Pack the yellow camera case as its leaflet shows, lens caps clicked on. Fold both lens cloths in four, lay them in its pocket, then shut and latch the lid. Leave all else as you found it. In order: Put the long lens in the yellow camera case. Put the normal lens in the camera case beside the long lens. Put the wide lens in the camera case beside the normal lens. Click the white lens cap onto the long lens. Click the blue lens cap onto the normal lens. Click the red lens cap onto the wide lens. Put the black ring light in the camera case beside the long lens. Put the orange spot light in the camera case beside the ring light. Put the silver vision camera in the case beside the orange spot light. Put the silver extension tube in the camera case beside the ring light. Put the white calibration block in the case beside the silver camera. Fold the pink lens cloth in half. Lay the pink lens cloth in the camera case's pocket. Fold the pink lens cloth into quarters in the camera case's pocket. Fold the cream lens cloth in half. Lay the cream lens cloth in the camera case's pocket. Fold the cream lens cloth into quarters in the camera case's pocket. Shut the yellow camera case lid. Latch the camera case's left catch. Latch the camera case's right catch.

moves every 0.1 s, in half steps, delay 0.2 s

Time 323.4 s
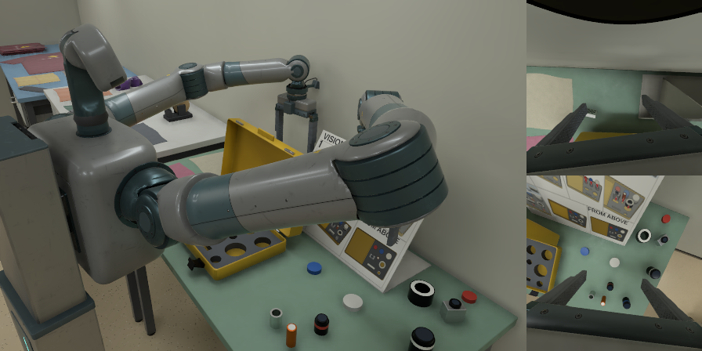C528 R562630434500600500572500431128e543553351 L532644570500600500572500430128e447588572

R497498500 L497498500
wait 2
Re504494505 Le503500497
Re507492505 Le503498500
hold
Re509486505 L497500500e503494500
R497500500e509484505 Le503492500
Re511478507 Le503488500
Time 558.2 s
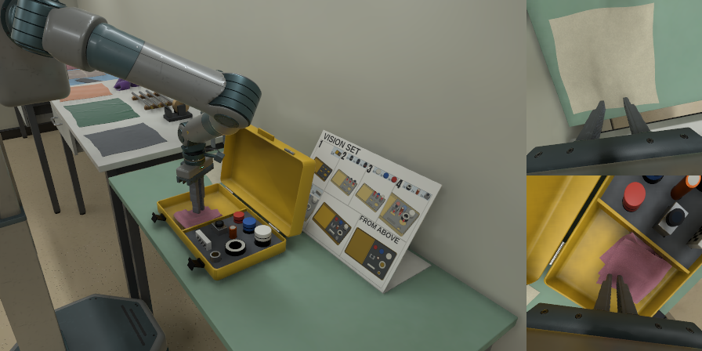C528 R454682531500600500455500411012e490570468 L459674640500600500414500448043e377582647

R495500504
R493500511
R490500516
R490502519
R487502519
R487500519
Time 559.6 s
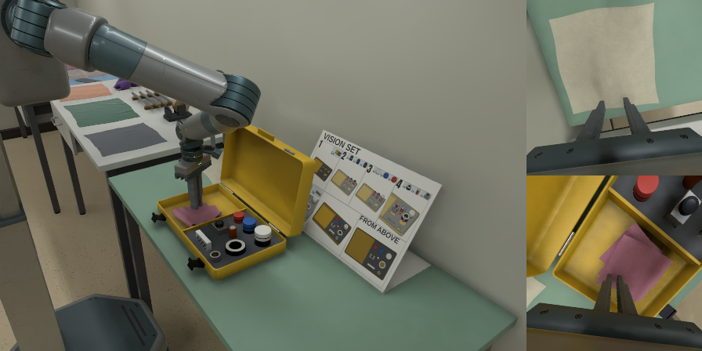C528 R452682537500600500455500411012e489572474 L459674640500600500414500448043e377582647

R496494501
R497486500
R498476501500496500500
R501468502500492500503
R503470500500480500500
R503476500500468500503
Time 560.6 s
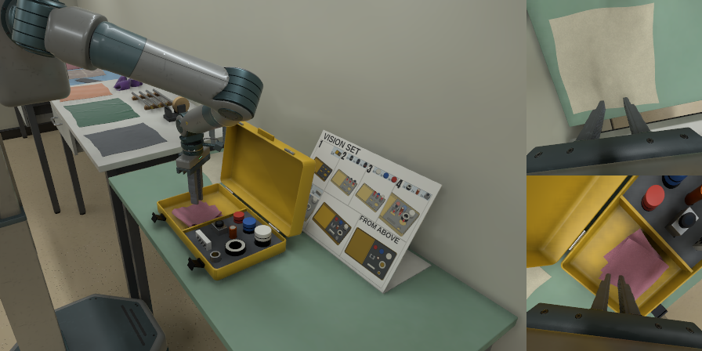C528 R452677537500600500468500405018e491567474 L459674640500600500414500448043e377582647

R506490501500452500500e509470524
R506490501500452500505
R506490501500452500500
R506490501500454500500
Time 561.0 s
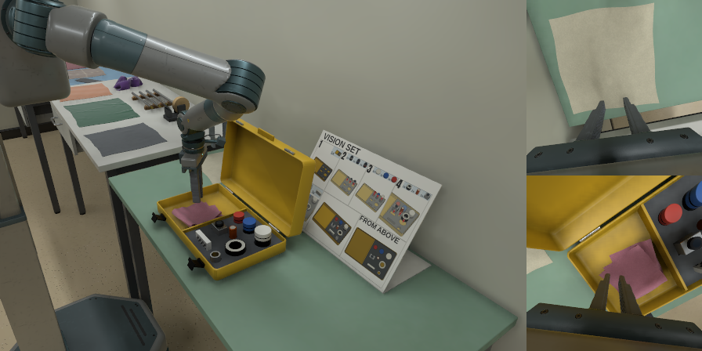C528 R453675537500600501496501400026e493562477 L459674640500600500414500448043e377582647

R506490501500452500500
R506488501500452500505e503482510
R506488501499452498500e503486507
R505488503500452500500e501492502
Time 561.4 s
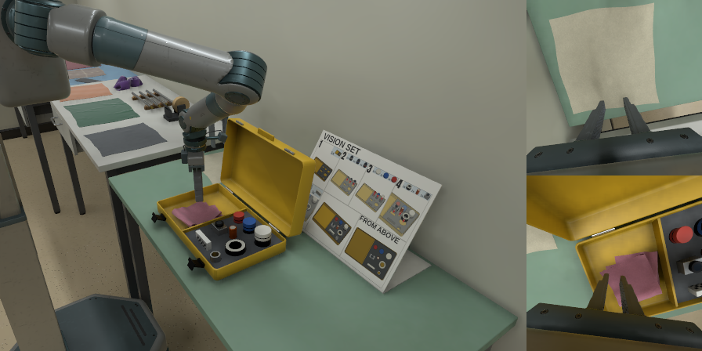C528 R454674537500600501519501402026e494559478 L459674640500600500414500448043e377582647

R504490502500452500500e503490503
R504490502500452500505e502488506
R506490501500452500500e501492502
R506490501500452500500e500498497
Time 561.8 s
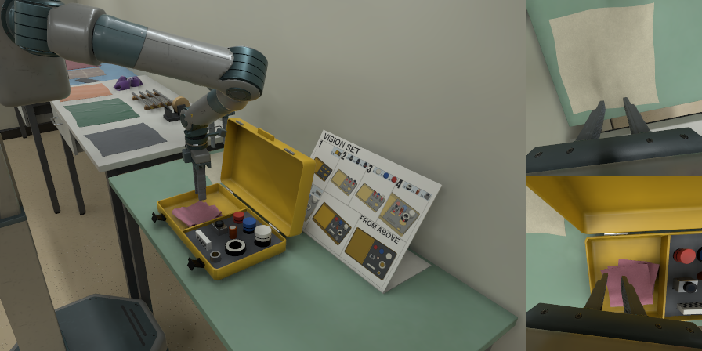C528 R456672538500600501544501410031e494557478 L459674640500600500414500448043e377582647

R506490501500452500500e500498497
R506490501500454500505
R506488501500454500500
R506488501500454500500e502486506
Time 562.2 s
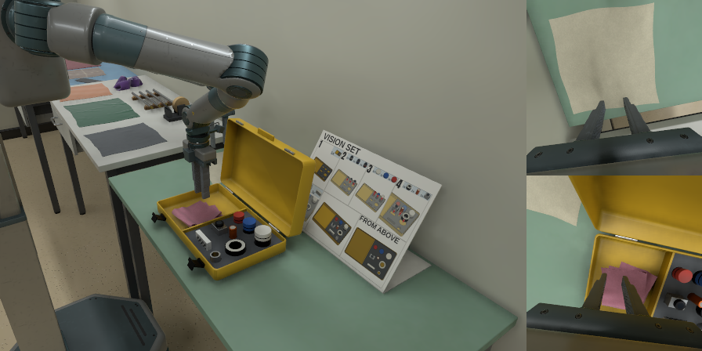C528 R457671538500600500565501424036e494556478 L459674640500600500414500448043e377582647

R504490502500458500500e502488506
R503492500500464500500e501492507
R501494502499472498500e500502503
R500496500499480498503
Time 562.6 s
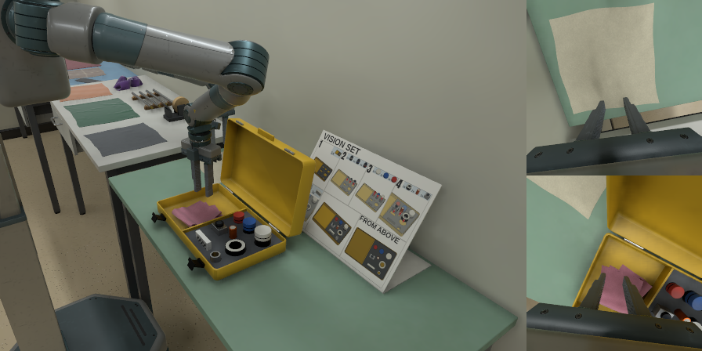C528 R458670538499600500583501445041e495554478 L459674640500600500414500448043e377582647

hold
hold
hold
hold
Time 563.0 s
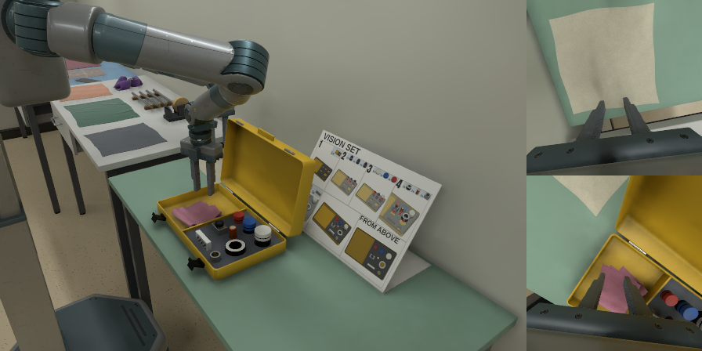C528 R458669538500600500589500454044e495554478 L459674640500600500414500448043e377582647

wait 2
R498502501
R500506503501498502500
R501516502
R503526503
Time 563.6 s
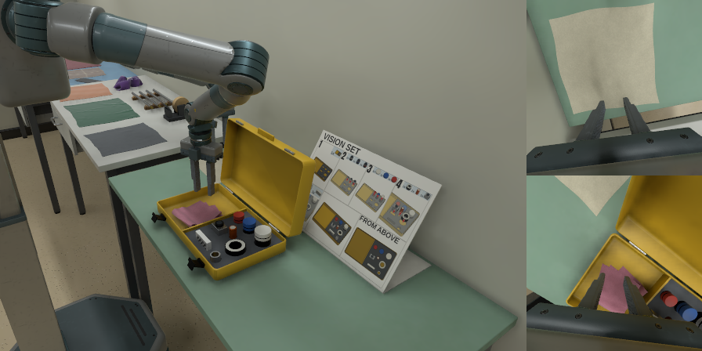C528 R459670538500600500589500455044e495555478 L459674640500600500414500448043e377582647

R504536505501496502500
R505542506501496502503
R505542506
R504538505503496500500
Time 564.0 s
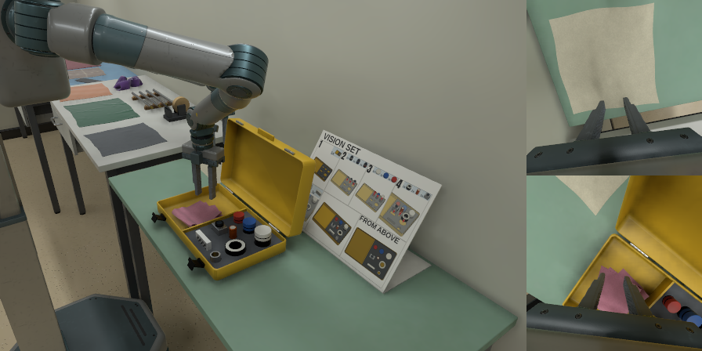C528 R459674539499600500590501456045e494556479 L459674640500600500414500448043e377582647

R504528505
R503520503
R498512501500498500500
hold
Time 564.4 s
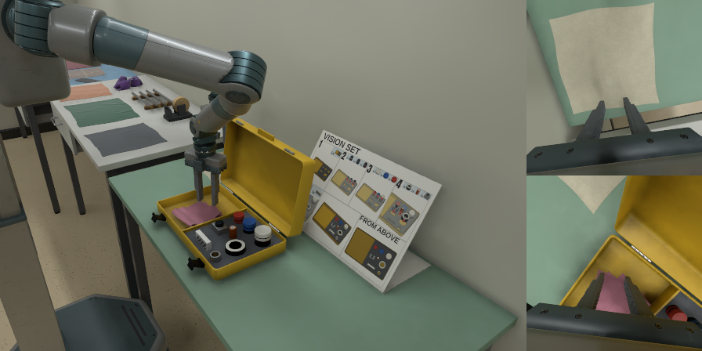C528 R460680540498600501591502458047e493560480 L459674640500600500414500448043e377582647

hold
hold
hold
hold
R497500500
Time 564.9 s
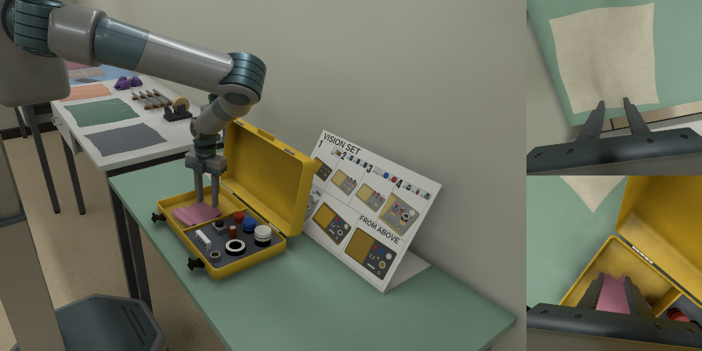C528 R460681540498600501591502458047e493561480 L459674640500600500414500448043e377582647

R498502501
R498504501
R499504498
R497504500
R497504500
R497504500
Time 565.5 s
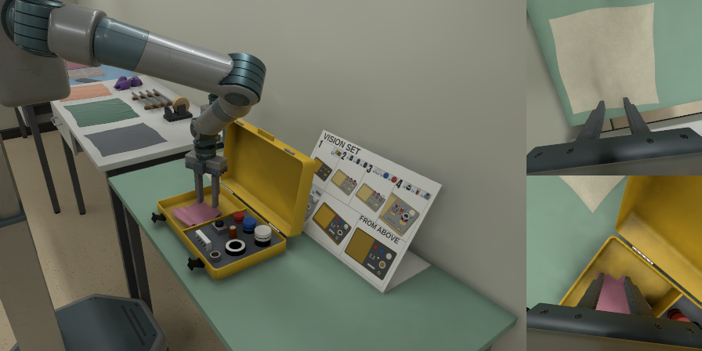C528 R460682540498600501591502458047e493562481 L459674640500600500414500448043e377582647

R497504500500500500497
R497506500500500500508
R497504500
hold
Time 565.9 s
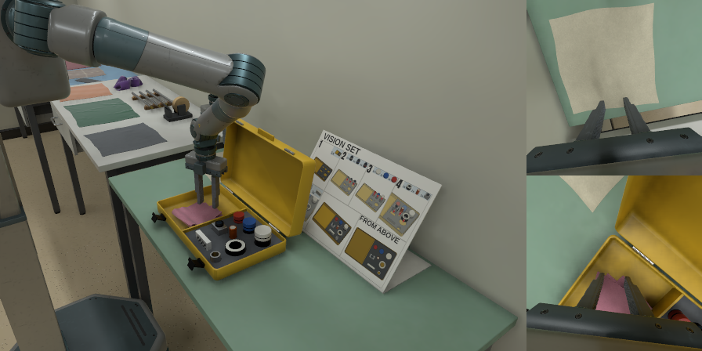C528 R460682540498600501591502458047e493562481 L459673640500600500414500448043e377582647

hold
hold
R497502500502500499510
hold
R497502497500500500490
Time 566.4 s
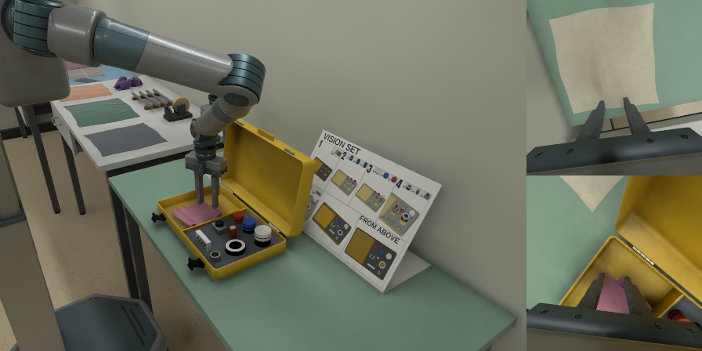C528 R460682540498600501591502458045e493562481 L459674640500600500414500448043e377582647

hold
hold
hold
hold
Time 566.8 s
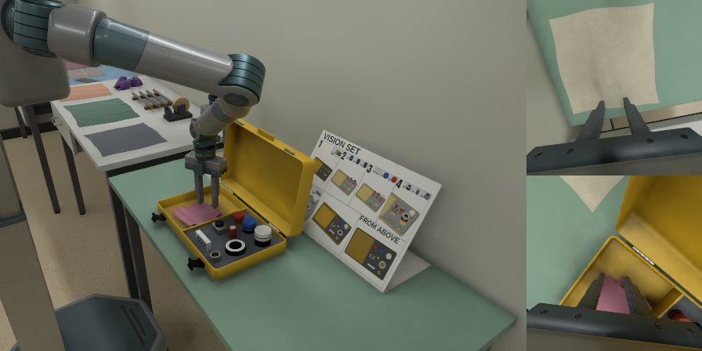C528 R460682540499600501591502458045e493562481 L459674640500600500414500448043e377582647

R499504498
R499504498500500497500
hold
hold
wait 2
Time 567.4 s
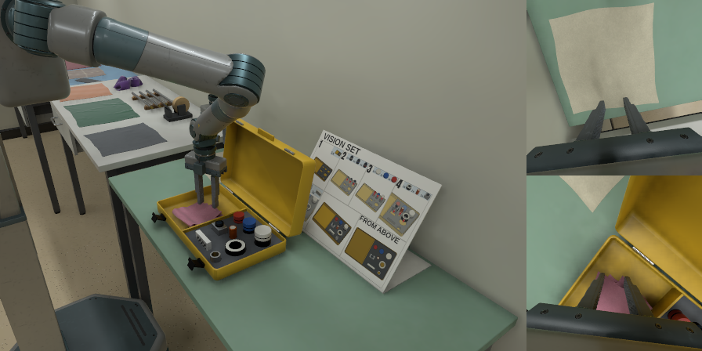C528 R460682540499600501591501458045e493562481 L459674640500600500414500448043e377582647

hold
R499502498499500498493
hold
R499504498
hold
R497504497500500500495
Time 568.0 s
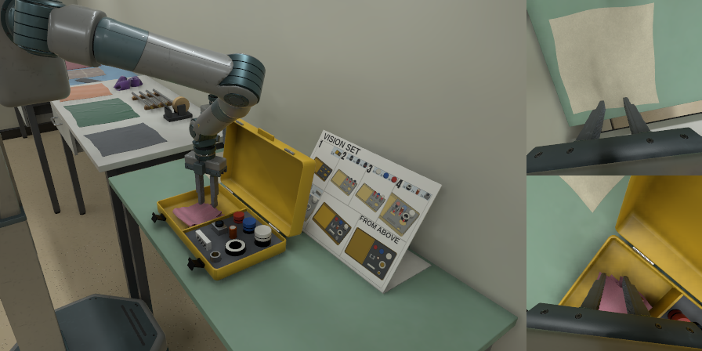C528 R460682540499600500591501458039e493562481 L459674640500600500414500448043e377582647

hold
hold
hold
R499502498500500497494
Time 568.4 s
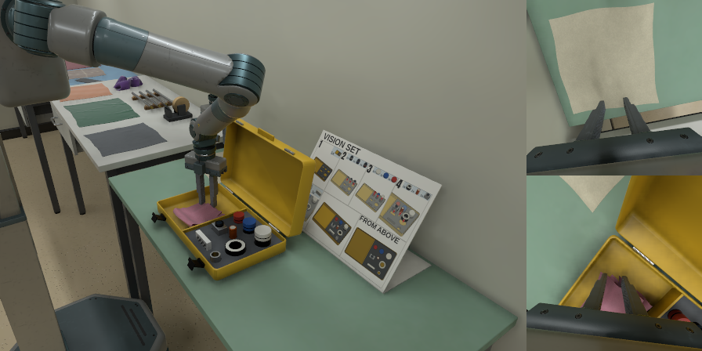C528 R460682540499600500591501458034e493562481 L459674640500600500414500448043e377582647

hold
R499504498
R499504498500500500500
R499504498500500500494
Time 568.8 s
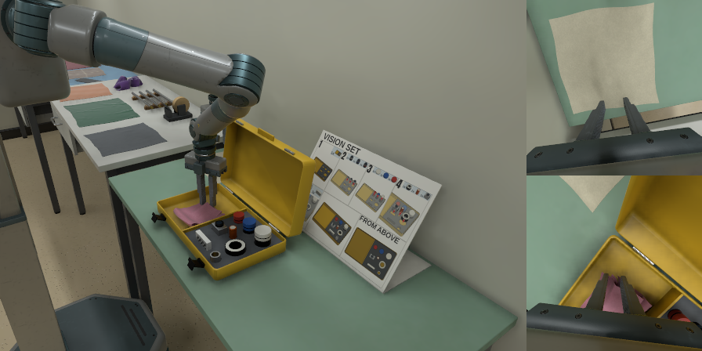C528 R460682540500600501591501458028e493562481 L459674640500600500414500448043e377582647

hold
hold
hold
R497502497499500498494
hold
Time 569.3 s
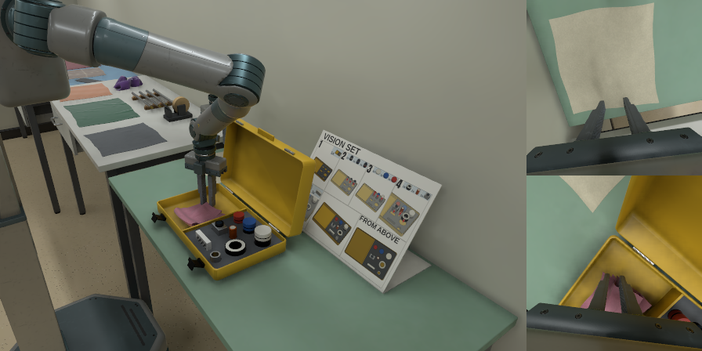C528 R460682540499600501591501458023e493562481 L459674640500600500414500448043e377582647

R497504497
hold
hold
hold
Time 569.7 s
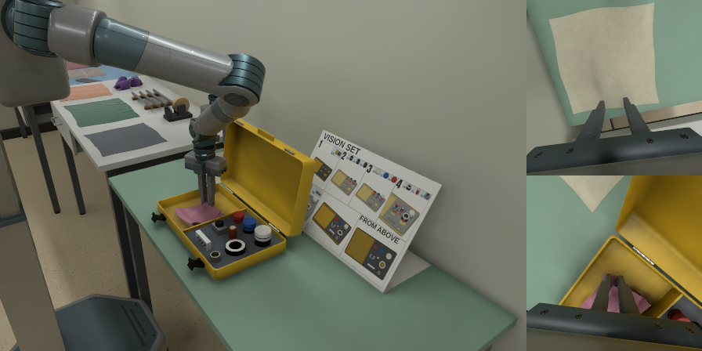C528 R460682540500600500591500458017e493562481 L459674640500600500414500448043e377582647

R499498498500500500503
R499490498
R499474498
R497460500500502500500
R494446502502508499500
R491442505500518500503
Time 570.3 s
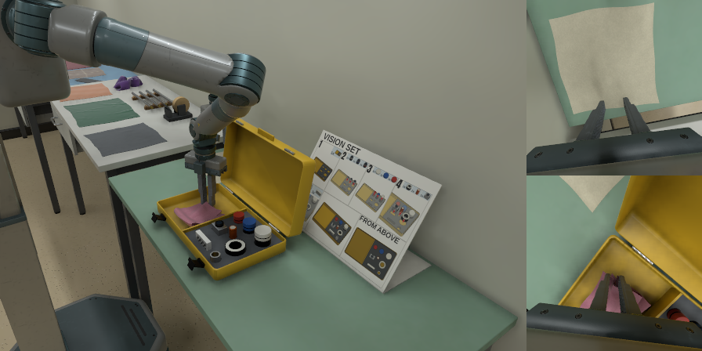C528 R461680540499600500591501458020e493561481 L459674640500600500414500448043e377582647

R485442507500526500500
R483444511499530498500
R483450511499530498500
R485456510499528498500
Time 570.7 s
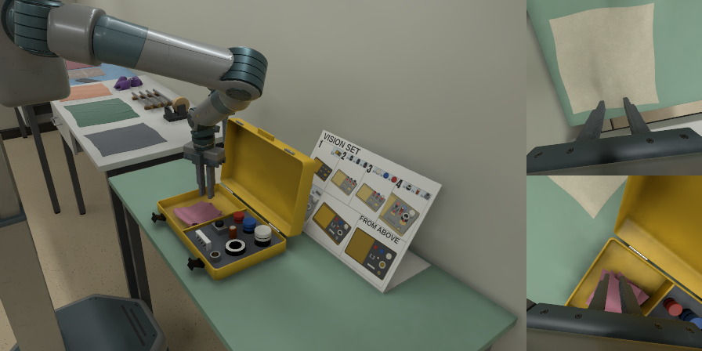C528 R459672541500600501587501450023e494557479 L459673640500600500414500448043e377582647

R487468506500522500500
R489476506500516500500
hold
R496492501
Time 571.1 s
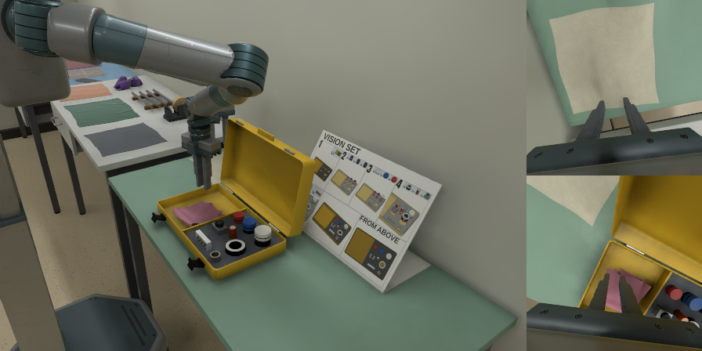C528 R457666542500600500578500438023e494555479 L459674640500600500414500448043e377582647

hold
hold
hold
R497496503500504500503
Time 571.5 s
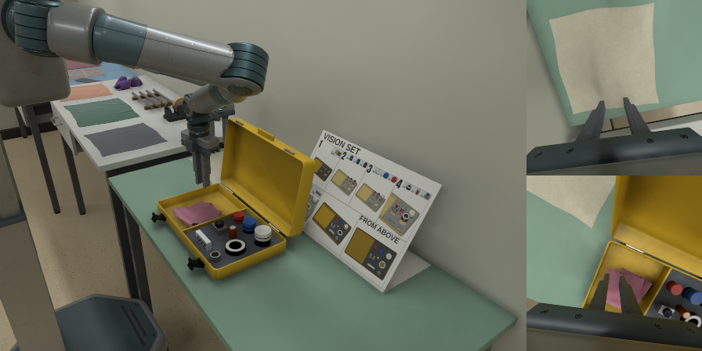C528 R457664543500600500577500436023e494555479 L459674640500600500414500448043e377582647

R494494505500510500500
R490492513500518500500
R487488519500526500500
R483486527500534500500
R480482532500542500504
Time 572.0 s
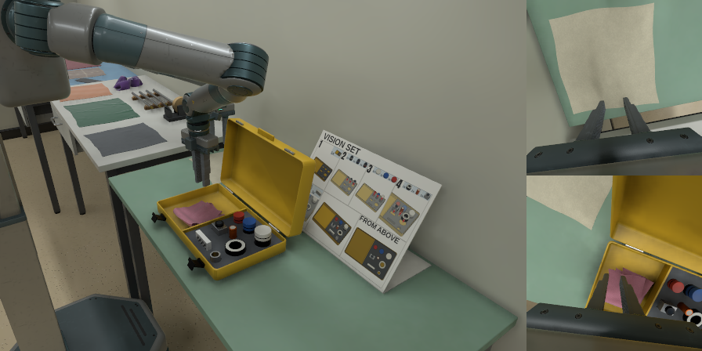C528 R456663544500600500572500430026e494556480 L459674640500600500414500448043e377582647

R478480536500546500500e495510535
R476480537500548500500e495510535
R478480539500550500500e495508538
R478480539500550500503
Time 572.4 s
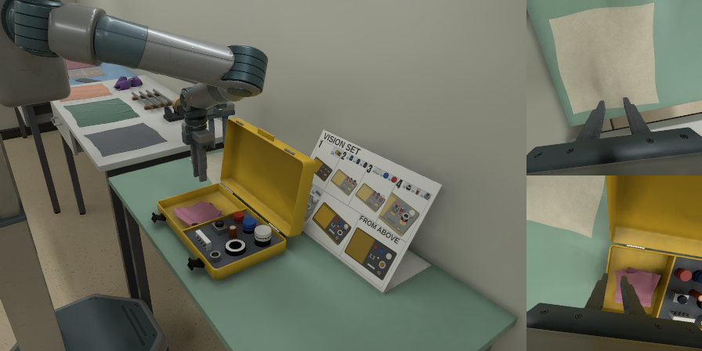C528 R454661549500600500556500417030e494557483 L459674640500600500414500448043e377582647

R479480538500550500500
R482480538500550500500
R485482538500550500500
R486484537500550500503
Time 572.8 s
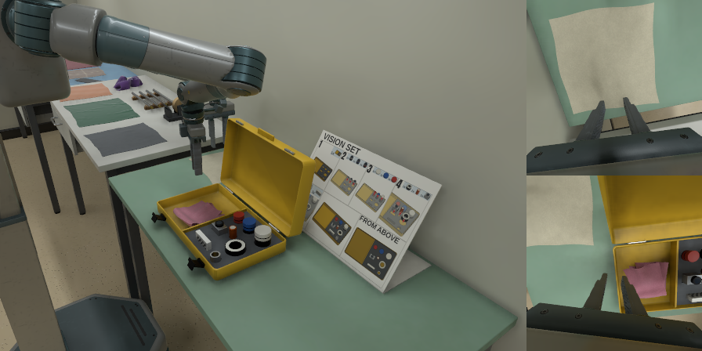C528 R451658555500600500532500405033e493558488 L459674640500600500414500448043e377582647

R488486539500550500500
R489486540500550500500
R491486543502550499500
R494488543502550499503
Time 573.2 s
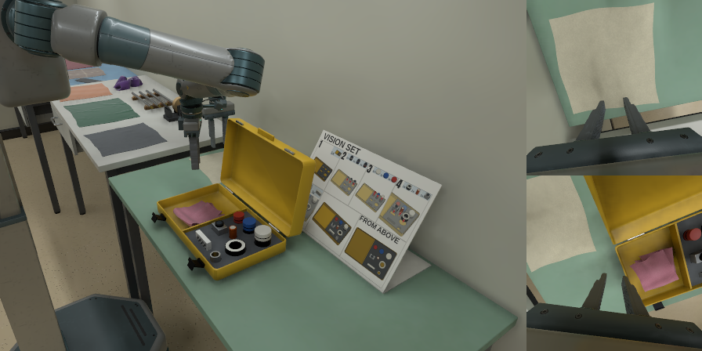C528 R449656562500600500502500400036e492561494 L459674640500600500414500448043e377582647

R497490544502550499500
R501492543500550500500
R504494543500550500500
R508494542500550500503
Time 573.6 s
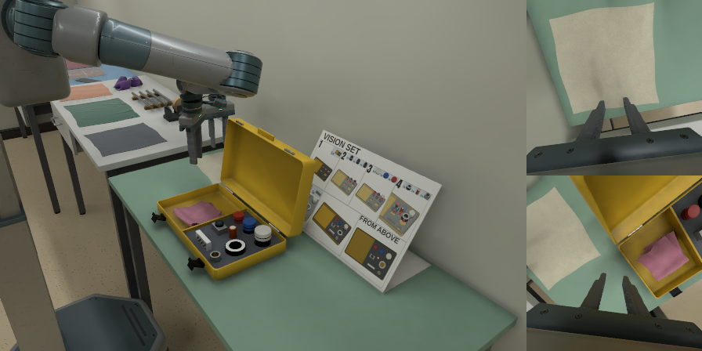C528 R448654569500600500475500403039e490563499 L459674640500600500414500448043e377582647

R511496542500550500500
R513496541500550500500
R516498539502552499500
R520498540502550499500e492504525
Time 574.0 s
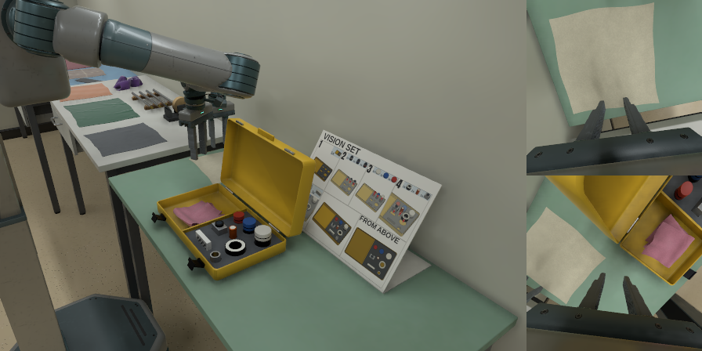C528 R450654575500600500453499412042e489565502 L459674640500600500414500448043e377582648

R536500551502546499500
R556500563500538500503
R575502570500532500500
R588504570500528500500
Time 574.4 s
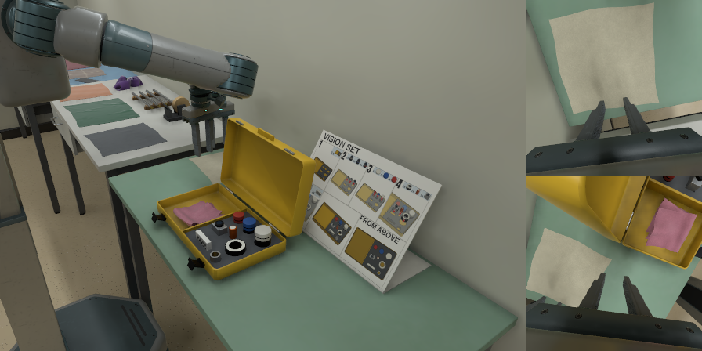C528 R454654582500600500431500427043e488566506 L459674640500600500414500448043e377582648

R597504568502526499500
R599504564502524499500
R592504556500522497500
R579504549500518497500
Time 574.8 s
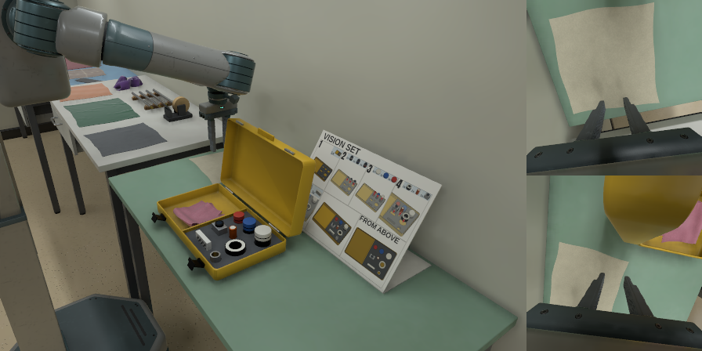C528 R470655594499600499420499440045e485566513 L459674640500600500414500448043e377582648

R559502537502514499500
R541502526502510499500
R524500514
hold
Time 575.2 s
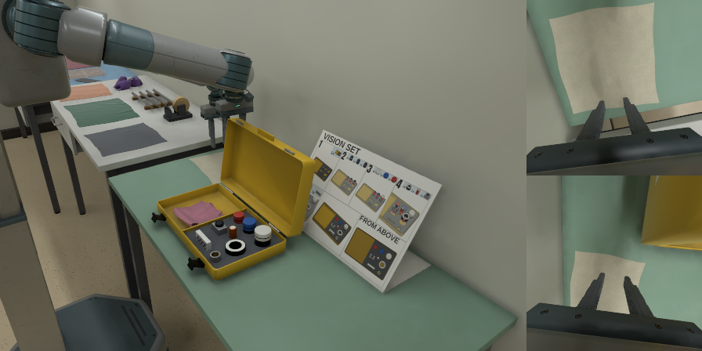C528 R481656601499600499415499448045e483566519 L459674640500600500414500448043e377582648

hold
hold
hold
hold
Re500482510
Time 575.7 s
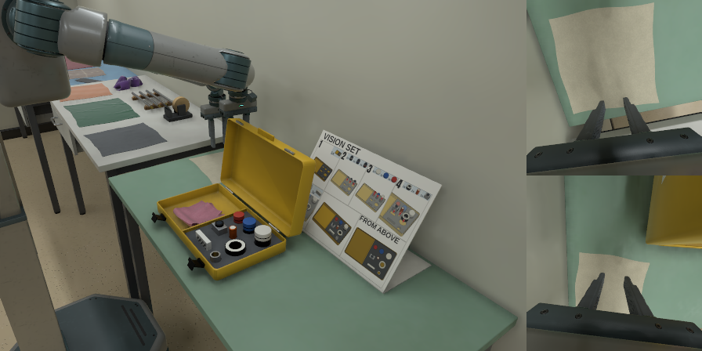C528 R482656602500600500414500449045e482566520 L459674640500600500414500448043e377582648

Re504458520
Re506436526
Re504430533
Re499430534
R499496498e495430538
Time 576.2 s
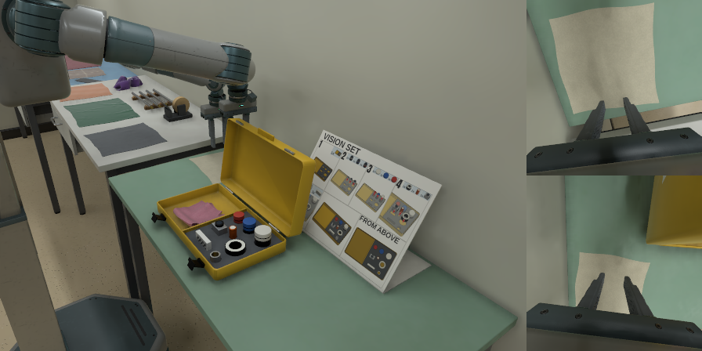C528 R482656602500600500414500448045e483558522 L459674640500600500414500448043e377582648

Re490434542
Re487436541
Re484442541
Re480442545
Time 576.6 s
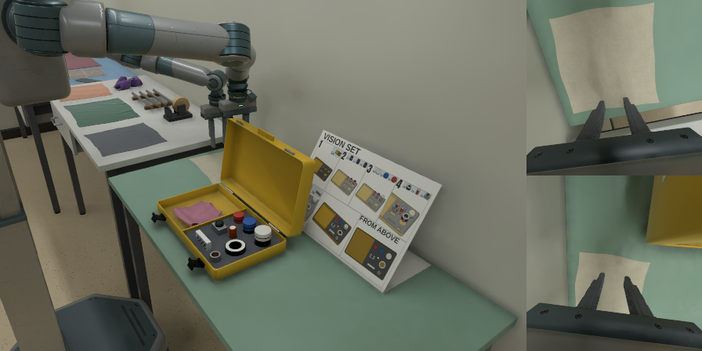C528 R482656602500600500414500449045e483546528 L459674640500600500414500448043e377582647

Re477446545
Re478456539
R500496497
hold
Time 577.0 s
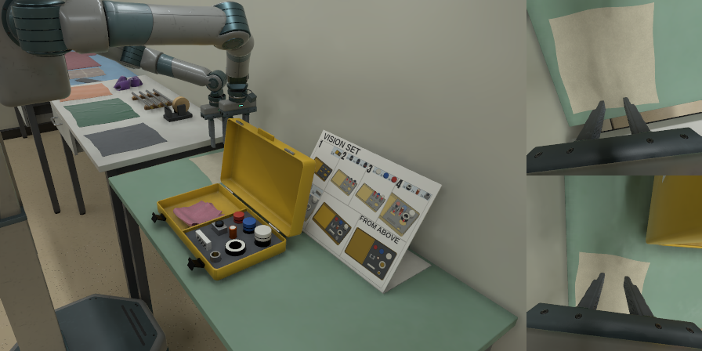C528 R482656602500600500414500449045e480537534 L459674640500600500414500448043e377582648

hold
hold
R499498498
hold
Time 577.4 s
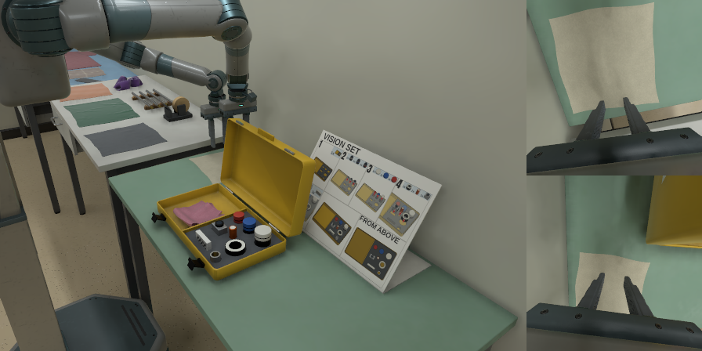C528 R482656602500600500414500449045e479535535 L459674640500600500414500448043e377582648

hold
R499502498
R499508498e500524497 L499500498
R497516497e500532497 L499504498
R497526497e501544494 L497506497
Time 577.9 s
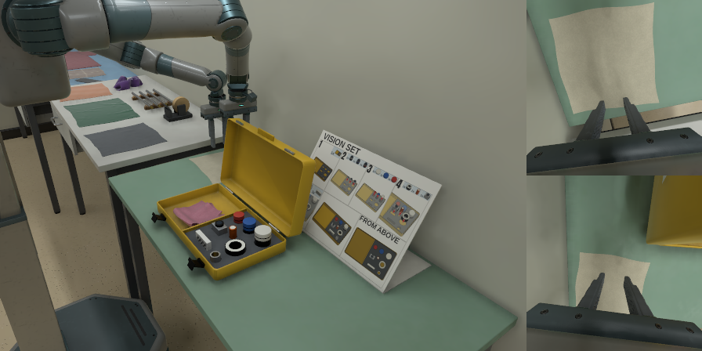C528 R482656602500600500414500449045e479535535 L459674640500600500414500448043e377582648

R497534497e501558492 L497508497
R499542498502500499500e501570489 L497510497
R497548497e500576487 L499512498
R499550496e497578490 L499512498
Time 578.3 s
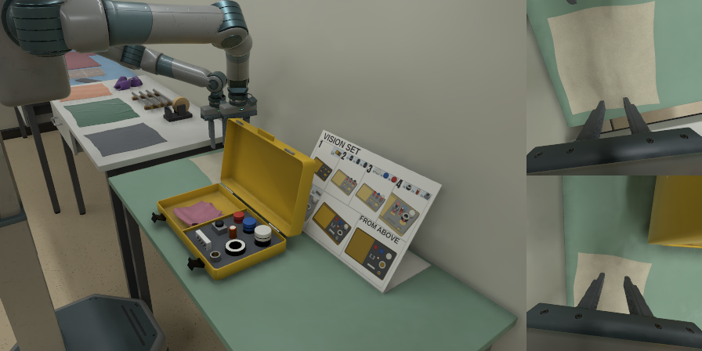C528 R482660602499600500414499449045e480540535 L459675640500600500414500448043e377583647

R499552496 L499512498
R500552497 L499512498
R499552498 L497512500
R499550498 L497512500
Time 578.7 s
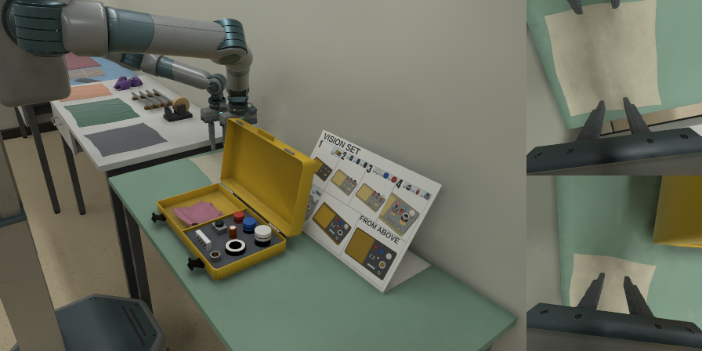C528 R482670602500600500414500449045e479552532 L459678640500600500414500448043e377584646

R499544498 L497512497
R497538497 L497510497
R497528497
R497520497 L499504498
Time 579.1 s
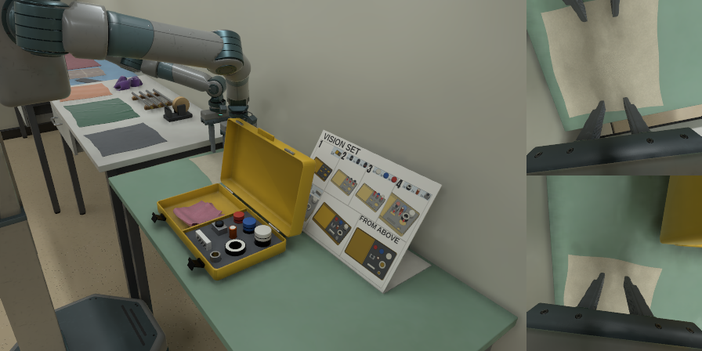C528 R482677602500600500414500449045e477558533 L459680640500600500414500448043e377585645

hold
hold
hold
hold
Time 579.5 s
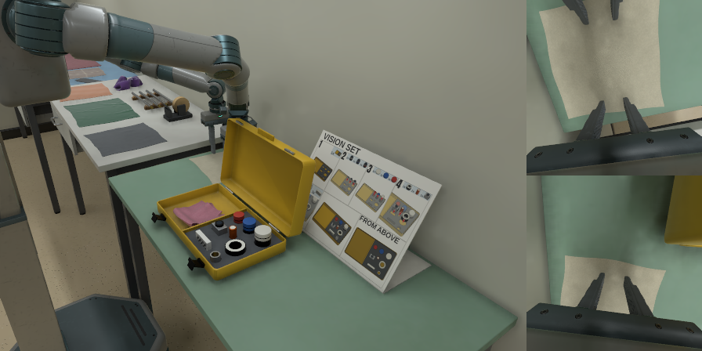C528 R482680602500600500414500449045e476560534 L459681640500600500414500448043e378585645

R499502498 L497500497
R499506498 L497504497
R499510498500502500500 L499508498499502498500
R499514498 L499512498
R500514500 L499512498
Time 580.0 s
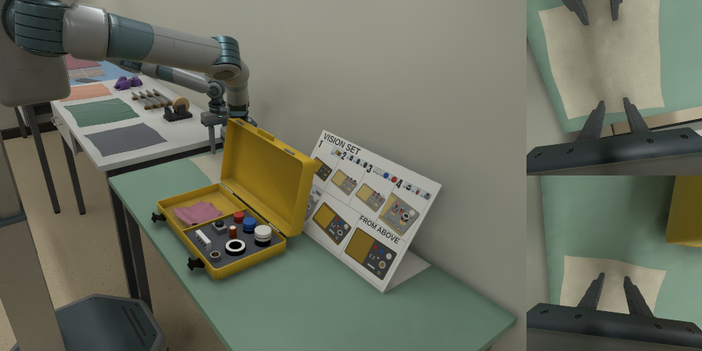C528 R482681602500600500414500449045e476562534 L459681640500600500414500449043e378586644

R500510500 L499510498
R499506498
R500502497
hold
